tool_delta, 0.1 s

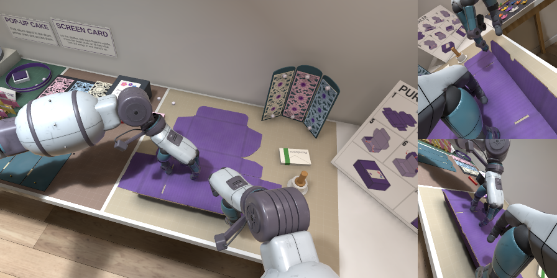R 53 653 326, -2 99 10, -40 -10 91, 35, tips 21 20 153, 22 96 154, 8 55 93. L -61 723 463, 1 100 0, -97 1 26, 35, tips 22 -20 153, 22 -96 155, 8 -54 93. Base. Camera 745, 2 77 63, 100 -3 0

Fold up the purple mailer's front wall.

R497487502501503480499t500500500i500500500m500500500 L501501516499500501503t497500500i501494501m500500500 B500500500
